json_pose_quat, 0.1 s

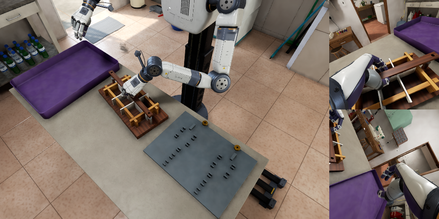R 485 -365 286, 45 -15 -88, 79 53 31, 37, tips 15 21 124, 24 72 125, 6 73 125, -10 40 66, -21 39 60. L 505 -16 122, -7 -40 -92, -98 18 -1, 20, tips 15 -30 124, 24 -65 125, 6 -65 125, -10 -43 56, -22 -41 51. Base. Camera 907 588 905, -44 -40 -80, -66 75 -1
{"right": {"position": [0.485, -0.365, 0.286], "rotation": [0.238, 0.483, 0.841, 0.048], "gripper": 0.037, "thumb": [0.015, 0.021, 0.124], "index": [0.024, 0.072, 0.125], "middle": [0.006, 0.073, 0.125], "ring": [-0.010, 0.040, 0.066], "little": [-0.021, 0.039, 0.060]}, "left": {"position": [0.505, -0.016, 0.122], "rotation": [0.156, 0.626, -0.752, 0.134], "gripper": 0.020, "thumb": [0.015, -0.030, 0.124], "index": [0.024, -0.065, 0.125], "middle": [0.006, -0.065, 0.125], "ring": [-0.010, -0.043, 0.056], "little": [-0.022, -0.041, 0.051]}, "base": [0.000, 0.000, 0.000]}

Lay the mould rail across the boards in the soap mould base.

{"right": {"thumb": [0.014, 0.021, 0.124], "index": [0.024, 0.073, 0.125], "middle": [0.006, 0.072, 0.125], "little": [-0.021, 0.039, 0.059]}, "left": {"position": [0.505, -0.016, 0.115], "rotation": [0.156, 0.626, -0.753, 0.134], "gripper": 0.005, "thumb": [0.015, -0.040, 0.121], "index": [0.023, -0.061, 0.124], "middle": [0.006, -0.060, 0.123], "little": [-0.021, -0.041, 0.051]}}
